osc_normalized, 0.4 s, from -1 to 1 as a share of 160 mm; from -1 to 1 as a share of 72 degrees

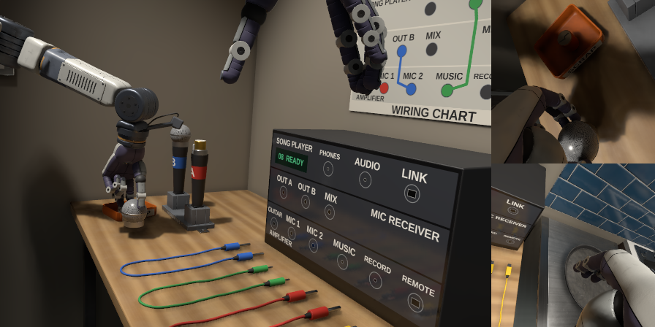R 643 -1 350, 0 0 -100, 100 0 0, 96, tips 15 -12 123, 21 106 124, 4 106 125, -13 107 122, -28 104 102. L 394 511 66, 23 -40 -89, 55 -69 46, 45, tips 15 -18 124, 24 -78 125, 6 -78 125, -10 -40 60, -21 -39 54. Camera 583 -385 334, 5 98 -17, 100 -4 6

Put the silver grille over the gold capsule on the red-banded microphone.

[0.000, -0.001, 0.000, 0.000, 0.000, 0.000, -1.00, 0.000, 0.000, 0.000, 0.000, 0.000, 0.000, 0.000, 0.000, 0.000, 0.000, 0.000, 0.000, 0.000, 0.000, 0.000, 0.263, 0.186, 0.567, 0.002, -0.002, 0.143, 0.35, -0.008, 0.071, 0.025, 0.002, -0.033, 0.006, 0.001, -0.026, 0.006, 0.000, -0.005, -0.011, -0.003, -0.008, -0.016]
